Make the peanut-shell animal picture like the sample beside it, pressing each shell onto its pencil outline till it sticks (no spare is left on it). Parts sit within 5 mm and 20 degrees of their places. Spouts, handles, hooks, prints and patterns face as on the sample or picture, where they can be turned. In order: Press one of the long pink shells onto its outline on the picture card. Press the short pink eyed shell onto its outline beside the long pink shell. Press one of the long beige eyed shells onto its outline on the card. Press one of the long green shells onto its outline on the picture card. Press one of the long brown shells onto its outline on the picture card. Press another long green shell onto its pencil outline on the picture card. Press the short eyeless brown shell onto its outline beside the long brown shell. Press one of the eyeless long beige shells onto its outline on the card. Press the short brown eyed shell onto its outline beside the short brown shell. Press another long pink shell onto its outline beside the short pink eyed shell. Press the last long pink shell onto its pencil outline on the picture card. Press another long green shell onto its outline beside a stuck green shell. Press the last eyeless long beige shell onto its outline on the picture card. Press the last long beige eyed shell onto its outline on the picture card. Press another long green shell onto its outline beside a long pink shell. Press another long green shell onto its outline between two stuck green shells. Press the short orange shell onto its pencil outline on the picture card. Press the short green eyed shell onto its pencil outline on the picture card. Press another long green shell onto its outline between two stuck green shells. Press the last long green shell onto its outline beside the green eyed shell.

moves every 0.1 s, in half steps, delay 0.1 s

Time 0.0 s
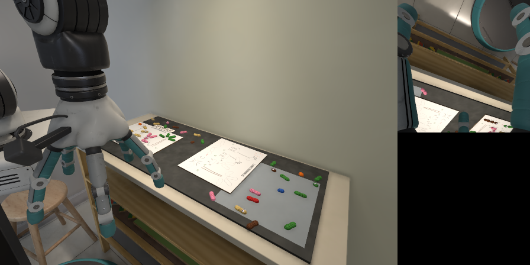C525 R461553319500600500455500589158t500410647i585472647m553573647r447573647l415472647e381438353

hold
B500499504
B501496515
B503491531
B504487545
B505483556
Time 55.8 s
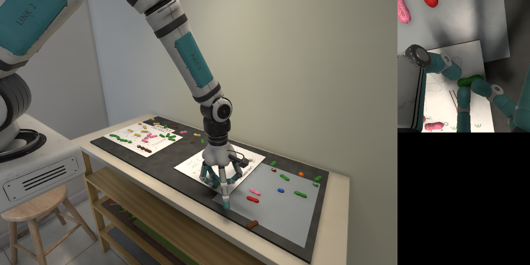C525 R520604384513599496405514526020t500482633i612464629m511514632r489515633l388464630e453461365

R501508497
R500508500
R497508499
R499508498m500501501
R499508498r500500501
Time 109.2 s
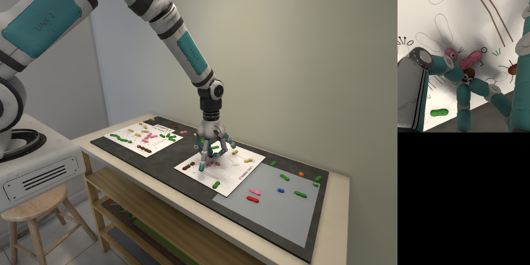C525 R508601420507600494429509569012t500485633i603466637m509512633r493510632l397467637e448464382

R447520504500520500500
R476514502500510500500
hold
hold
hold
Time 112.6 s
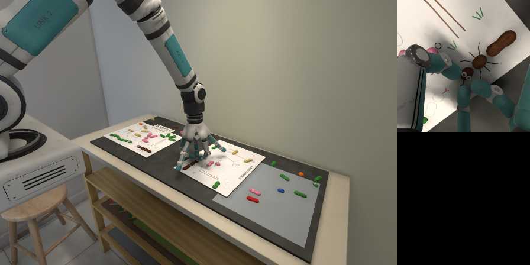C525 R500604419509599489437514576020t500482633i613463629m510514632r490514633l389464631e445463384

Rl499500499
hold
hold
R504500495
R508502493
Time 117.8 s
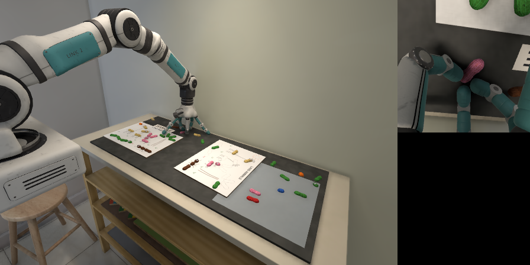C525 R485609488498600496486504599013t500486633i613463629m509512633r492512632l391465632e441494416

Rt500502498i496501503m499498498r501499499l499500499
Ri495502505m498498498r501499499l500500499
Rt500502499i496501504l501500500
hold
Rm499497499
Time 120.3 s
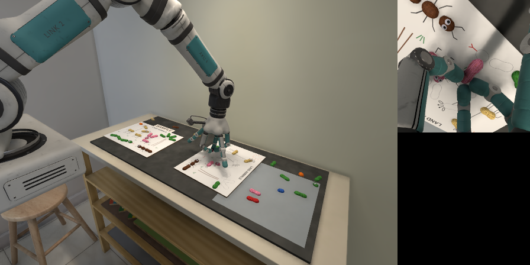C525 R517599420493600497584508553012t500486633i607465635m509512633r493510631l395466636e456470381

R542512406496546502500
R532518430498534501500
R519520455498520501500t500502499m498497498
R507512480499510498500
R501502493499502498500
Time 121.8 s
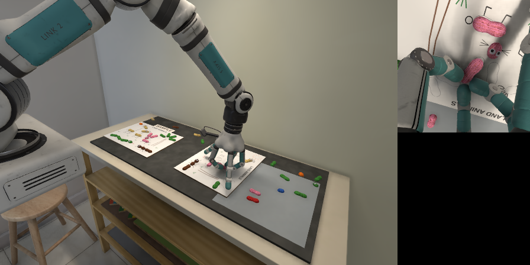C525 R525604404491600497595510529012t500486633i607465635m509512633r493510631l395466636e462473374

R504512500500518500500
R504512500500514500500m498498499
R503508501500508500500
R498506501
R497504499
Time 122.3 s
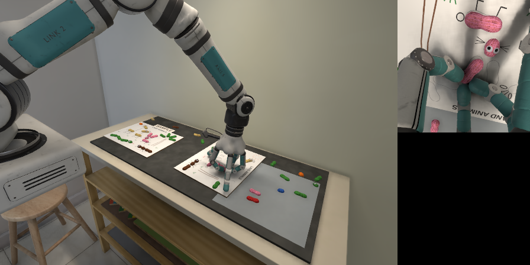C525 R526607404490599498598510519011t500486633i607465635m509512633r493510631l395466636e463475375

hold
hold
Rm499498499l498499498
Rt500501500m500499500l499500499
Rt500499500m500501500l499500500
Rm501501500r499501500
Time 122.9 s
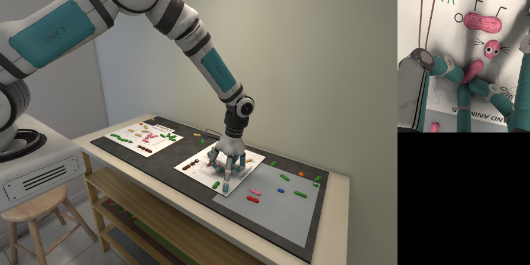C525 R526607404490600498598510519011t500486633i607465635m508512633r493510631l397467638e463475375

Rt500498500
Rt500498500m501502500r499502500
Rt500497500m502503500r498503500
hold
Rt500498500
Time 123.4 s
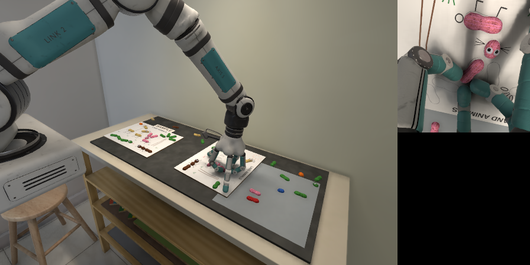C525 R526607404490600498598510519018t500483633i607465635m510514633r491513631l395466636e463475375

hold
R499496498
R499494498
R497492499i502499499l499499499
R497490499i504499497r499500501l495498496
R496488500i505499496m500499500r499501501l494498495
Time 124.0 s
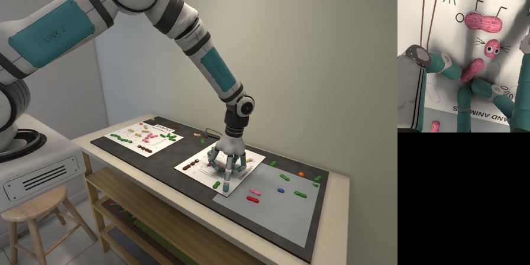C525 R526606404490600498598510519020t500482633i607465634m511515633r490514631l395466636e463474375

R487488505500500504500l494498495
R478488510499500507500i503499497
R474492512498500505500l498499498
R476496511i502499498
R485498506i503499497
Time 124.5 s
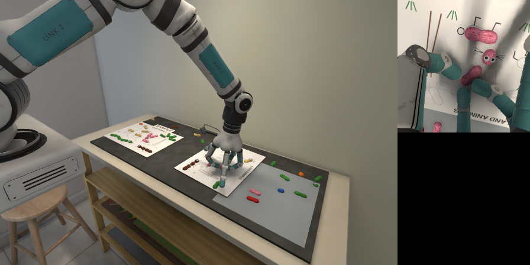C525 R521604406487599497597514519020t500482633i611464631m511514633r490514632l388463630e461473376

hold
Ri501499498
Ri501499498
Ri502499498
R499502498i502500498
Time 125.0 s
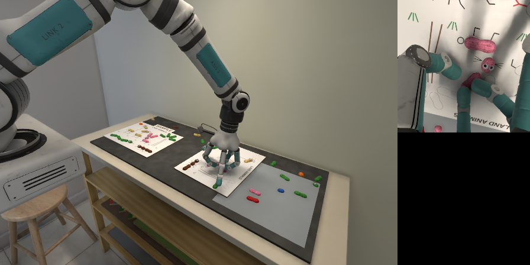C525 R520604407487599497597514519020t500482633i610464632m511514633r490514632l388463630e461473376

R501506497
R502508499i502499498
R500508500i504499496
R497508499i504499496
R497508499
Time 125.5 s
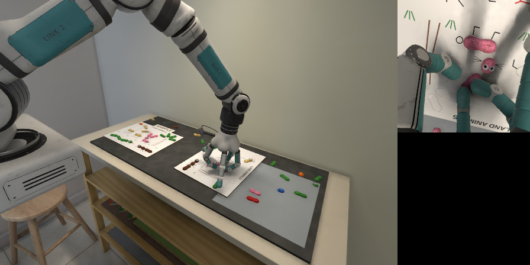C525 R521606407487599497597513519019t500482633i611464631m510513631r489513631l388463630e462474376

Ri503499497m500502501r500502502
Rm500503502r500502503
hold
Ri502499498m501504503r500503504
hold
R495496498m501504503r500504504
R496486497m501504503r500505504
R505476488501498502500r499504503
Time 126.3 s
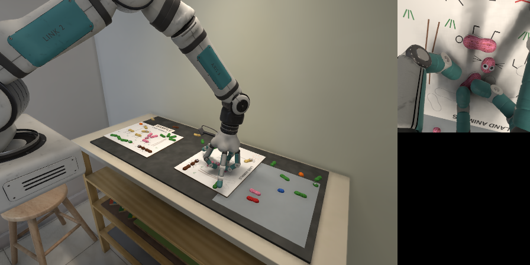C525 R520605407487599497597513519020t500482633i613463629m510516633r490514633l388463630e461473376

R520470473502496499500m500499499r499500500
R540474453503492496500m500498499r500498499
R558482434504488495500r500498498
R567490422504486495500
R568498420504488495500
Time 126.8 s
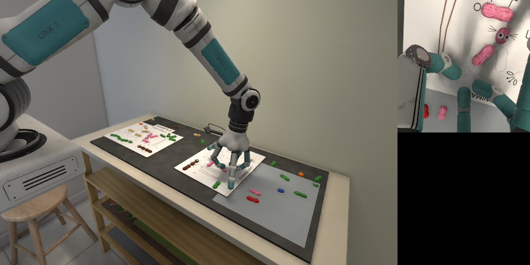C525 R530599395489599499596511526021t500482633i613463629m511515633r489515633l388463630e464473368

R567506422503488494500
R563510427503488494500
R547516445503490496500
R529518466503494496500
R510512485
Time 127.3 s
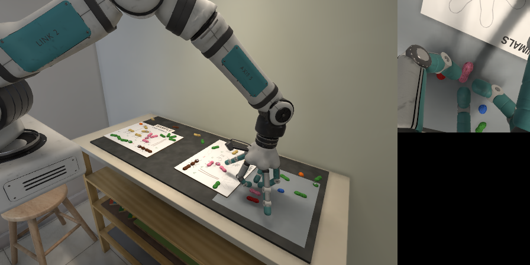C525 R546603377493600501593506536021t500482633i613463629m511515633r489515633l388463630e471479360

hold
hold
hold
hold
hold
R503504501499500498500
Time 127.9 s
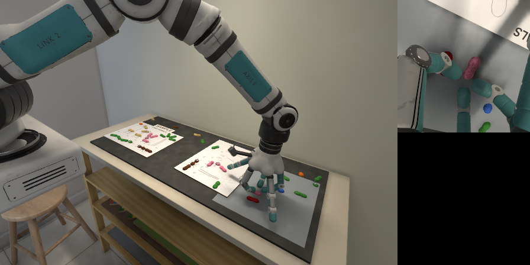C525 R547604376494600502593505537021t500482633i613463629m511515633r489515633l388463630e471479360

R507508501
R507512501499502498500
R509510500501502497500
R504512500
R500512500
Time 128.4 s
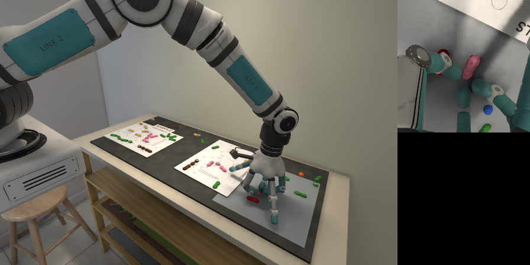C525 R550607377495600501593504536021t500482633i613463629m511515633r489515633l388463630e473482360

R498510501
R500506500499500498500
hold
Rt500500499
hold
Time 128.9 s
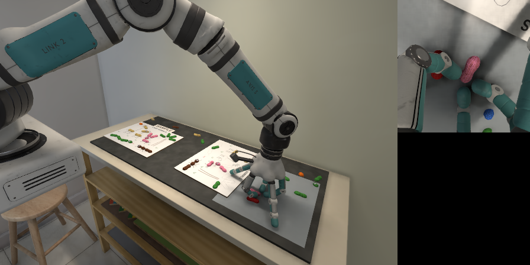C525 R550609377496600501593504536020t500482633i613463629m511515633r490514632l388463630e474483360

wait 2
Rt500503500m498497500r502498500
Rt500505500m497496500r503496500
hold
Rt500501500m499499499r500499500
Rt500501499i498501502m499498499r500499499l502501501
Rt500502499i496501503m498498498r501499499l503501503
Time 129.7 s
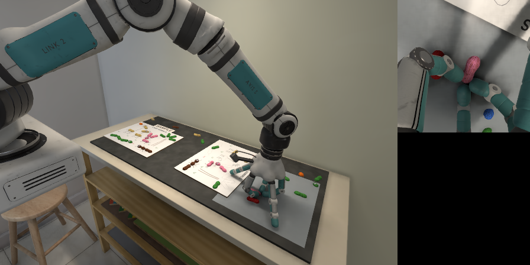C525 R550609377496600501593503536013t500486632i613463629m509512633r492511632l388463630e474483360

Ri496501504l503501503
Rl506502505
Ri498501501l503501502
Rm499497499
Rl503501503
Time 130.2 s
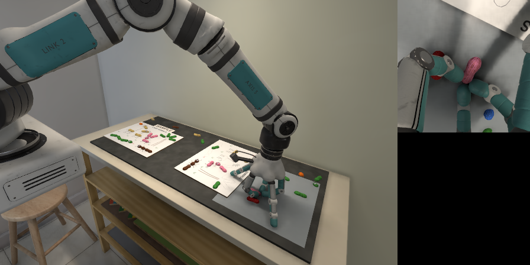C525 R550609377496600501593504536012t500486633i609465633m508513633r493510631l391465633e474483360

R498494501l505502504
R497486499
R494474506l502501502
R489460517500496500500i502499498l501501501
R478458539498488501500
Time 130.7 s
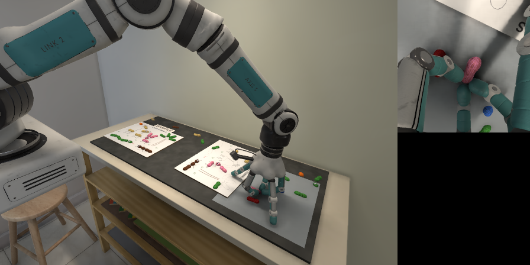C525 R549605378496600501593504536012t500486633i604467637m508512633r493510631l395466636e471480361

R464466563496480502500l500500499
R453480580496476502500l500499500
R448492588496476502500
R448502588496476505500
R451508586496474505500m500497498l499500499
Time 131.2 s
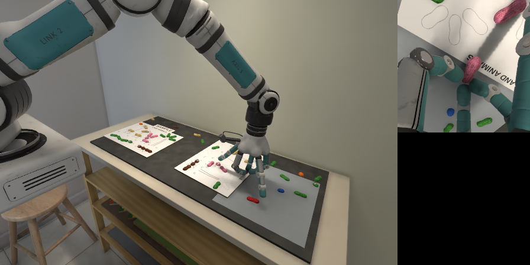C525 R539600397494600497584507553012t500486633i604466637m508512633r493510631l395465636e465476372

R459514570496478502500l498500498
R471518548498486501500
R484516525m499497498l501500500
R493508508501498502500l503501502
hold
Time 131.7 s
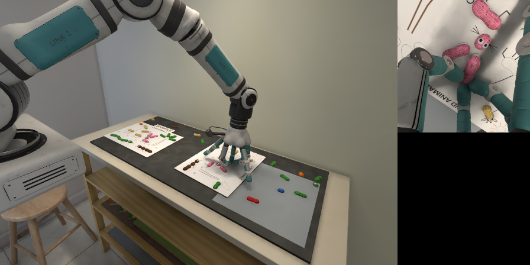C525 R531604411493600493576510564012t500486633i604466637m509512633r493510631l395466635e464478379

hold
R504504498502504499500
R506512499500506500500
R504512498500504500500
R502508499
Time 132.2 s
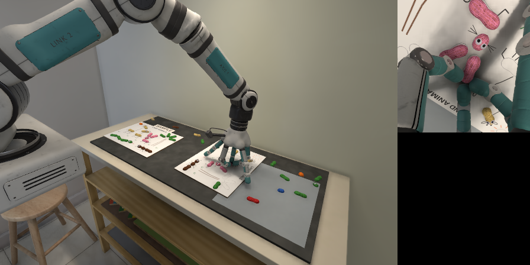C525 R532606411492599494577510563012t500486633i604466637m509512633r493510631l397466637e465480379

R499504498
R499502498
R499500498
hold
hold
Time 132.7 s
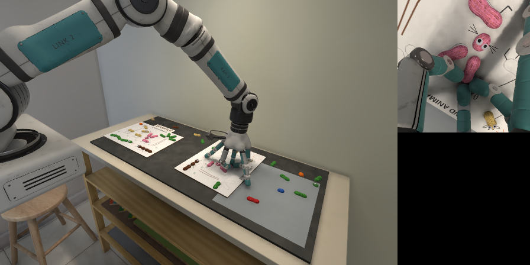C525 R532607411492600494577510562012t500486633i604466637m509512633r493510631l397466637e466481379

Rt500501499i502499498m499499499
Rt500501500i501500500m500499500
Rt500499500m500501500r500501500
Rm501501500r499501500
Rt500498500r499502500
Rt500496500i505498496m502502500r497503501l495499497
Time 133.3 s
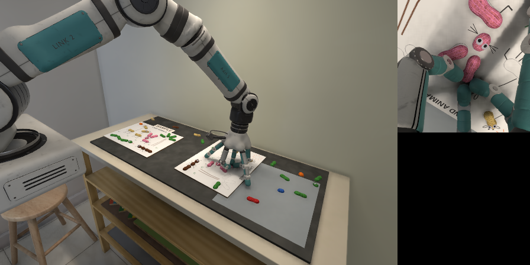C525 R532607411492600494577510562014t500485633i604467637m509513633r492511631l397466637e466481379

Rt500497500i506498495l493498495
Ri507498494r498502501l493498494
Ri505498495l496498496
Rl497499497
R499496498r499501500
R499494498i504499496m500500499
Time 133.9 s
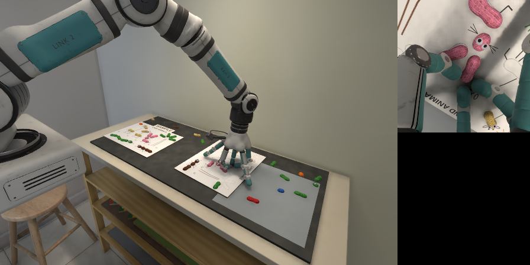C525 R532607411492600494577510562020t500482633i609464633m511514633r490514632l390464632e466481379

R497490499i503499498
R497488499l496499496
R491486500498502501500i503499497
R478488498496502505500
R470490498494500506500
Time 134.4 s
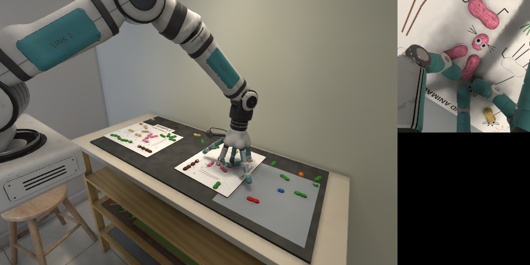C525 R530604411491599493578512562020t500482633i612464630m511514632r489515632l389464631e464479379

R469496497
R476498497
hold
hold
hold
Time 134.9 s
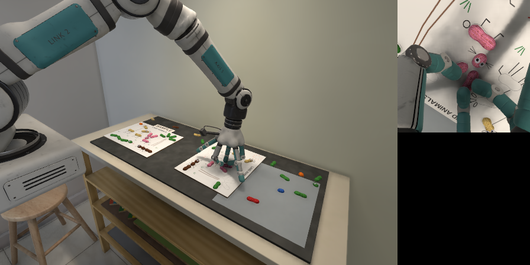C525 R526604410490599491578514562020t500482633i612463629m511514632r489515632l389464631e462477379

R499502498
R499506498
R499508498
R499508498
R499508498
R497508499r500501502
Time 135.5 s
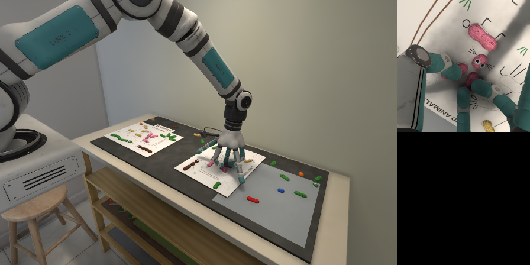C525 R526605410490599491578513562019t500482633i612463629m511514632r490514631l389464631e463478380

Rm500501501
hold
Rm500502502r499503504
hold
Rr499504505
R495496496m500502502
R495486498r499505505
R491476512501502502500r499504504
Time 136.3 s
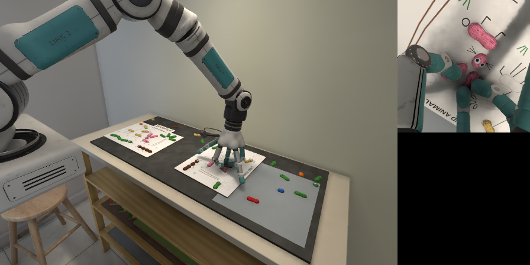C525 R526605410490599491578513562020t500482633i612463629m511515633r490514633l389464631e463477379

R484470534502506499500m500499500r500501500
R472474565501514497500m500499499r500498498
R460480593502520495500
R454490607502522495500r500498498
R453496610502522495500
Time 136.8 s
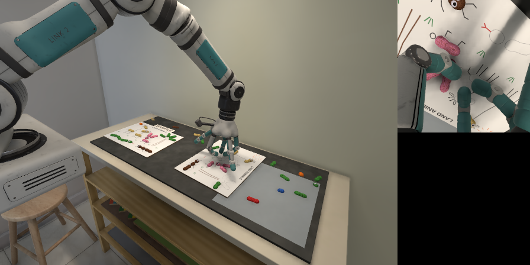C525 R519599427492599493584511552020t500482633i612463629m510514633r489515634l389464631e457475387

R452500613503522494500
R452500613503522494500
R455504609502522495500
R457510601502520495500
R468518575503514496500
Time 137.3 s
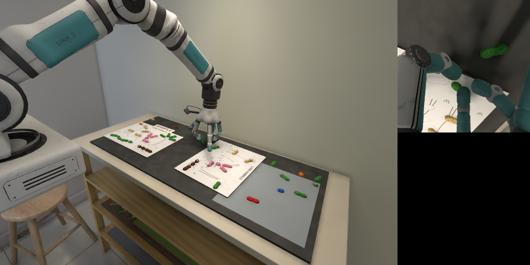C525 R507600457496600495594506534020t500482633i612463629m510514632r489515633l389464631e450482401

R481520545503508496500
R492512518502504499500
hold
hold
hold
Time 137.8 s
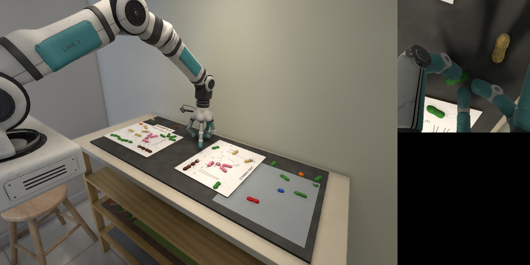C525 R503604466497600496596504528020t500482633i612463629m510514632r489515633l389464631e449485404

hold
hold
R503498496
hold
hold
hold
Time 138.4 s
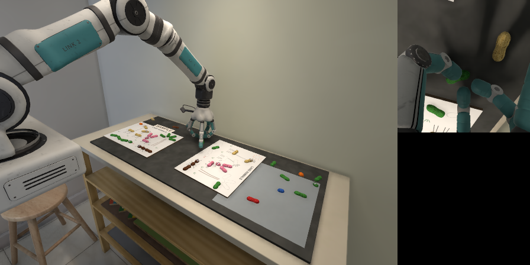C525 R504604466497600496596504529020t500482633i612463629m510514632r489515633l389464631e449485404

R504504498
R506508499
R509512500500498500500
R508512498
R505512497
R504510498
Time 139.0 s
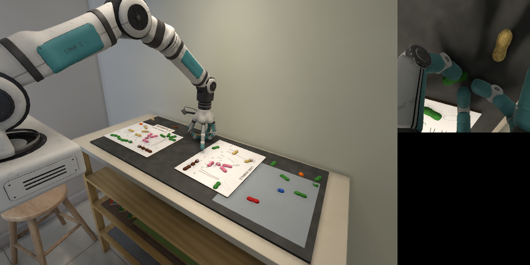C525 R506607466497600496595504529020t500482633i612463629m510514632r489515633l389464631e451488405

R501510497
R499508498
hold
hold
hold
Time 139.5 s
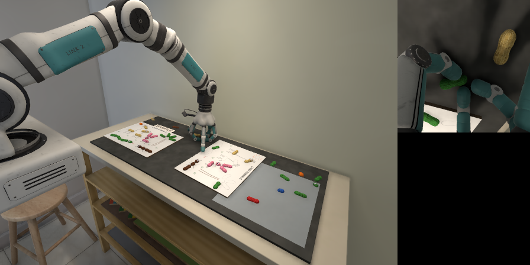C525 R506609466497600496596504529020t500482633i612463629m510514632r489515633l389464631e451489405

Rt500504500m498498501r502497500l498499498
Rt500505500m498496501r503496500
Rt500505500m497496500r503496500
Rt500502499i499500501m499498499r501499499l499500499
Rt500502499i496501504m499499499r501498499l501500501
Ri495502505m499499499r502498498l503501502
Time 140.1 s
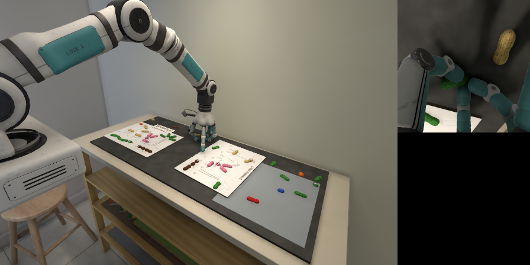C525 R506609466497600496596504529012t500486633i612464630m508511632r491512633l389464631e451489405

Rt500502499l503501502
Ri498501502
Rr501497499l505501504
hold
hold
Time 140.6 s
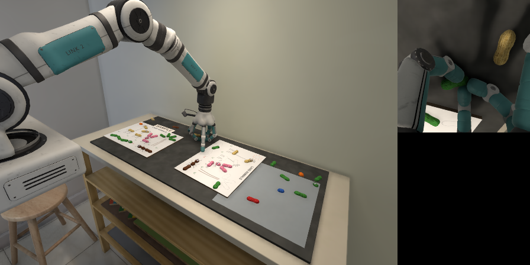C525 R506609466497600496595504529011t500487633i610464632m507510632r492512633l392465633e451489405

hold
R501492497
R506480494502502499500
R540466481502518504500
R576460468501534506500
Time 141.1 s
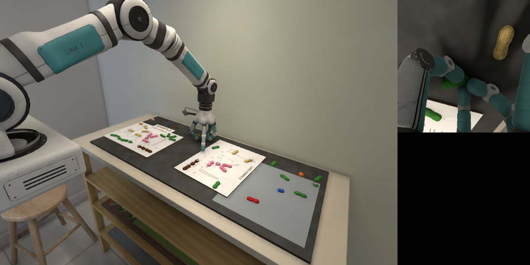C525 R509605465496600496597505524011t500487633i609465633m507510632r492512633l395466636e452488404

R594480460502542508500
R588504461504542507500
R555510475503526505500
hold
hold
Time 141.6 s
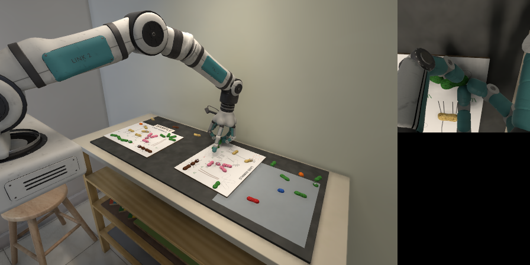C525 R526604458490599500599510498011t500487633i608465633m507510632r492512634l396466636e462497399

hold
R499498498
hold
R502502499
R504508500i499500501r501496497l501501501
R504512500500498500500
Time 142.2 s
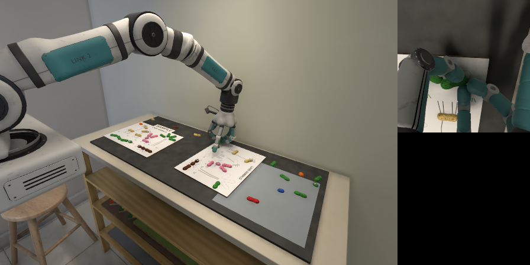C525 R527605458490600500599510498011t500487633i608465633m507510632r492512633l396466636e462498399

R504510500
R502506499
R499504498
hold
hold
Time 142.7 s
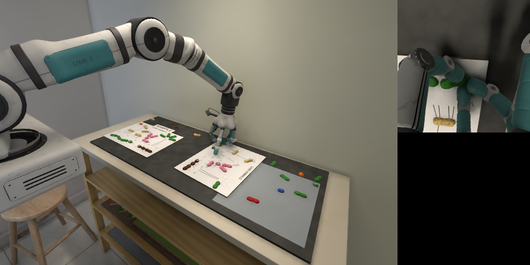C525 R527607458490600500600510499011t500486633i608465634m507510632r491512633l397467637e463500399

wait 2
Rr501498498
Rt500501500r500499500
Rt500499500r500501500
Rm501501500
Rt500498500r499501500
Rt500496500i502499498m503504501r498503500l496499497
Ri504499497l493498495
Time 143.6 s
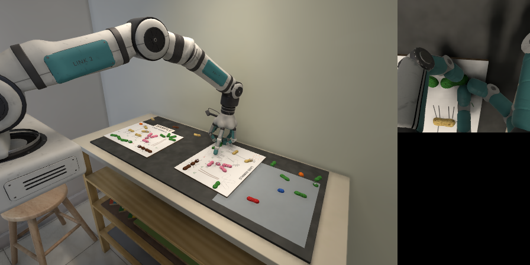C525 R527607458490600500600510499013t500485633i608465634m508511632r491513633l397467637e463500399

Ri504499496l493497494
Ri504499496l495498495
Rm501501500l497499497
Rt500500499r500500499l496499496
R499496498l498499498
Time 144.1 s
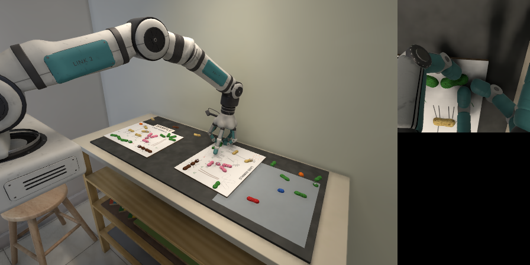C525 R527607458490600500600510499020t500482633i612464630m510514632r489515633l391465633e463500399

R499492498l497499498
R499488498
R498488496l496499496
R489488492500500504500
R482488487500500509500
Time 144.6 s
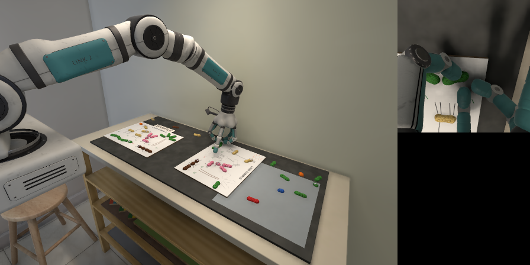C525 R526605458489599500599511499020t500482632i612464629m511514632r490515632l388464630e462498399

R478490485
R481496485
R485500490
hold
R499498498
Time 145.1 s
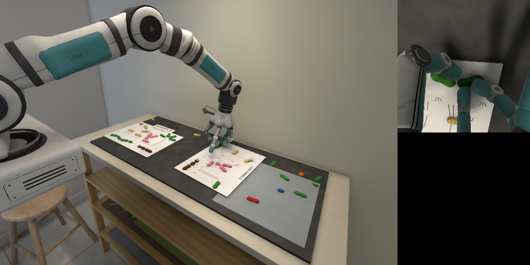C525 R522604455486599500599514499020t500482632i612464629m511514632r490515632l387463629e461494398

hold
hold
R499502498
R501506497
R501508497
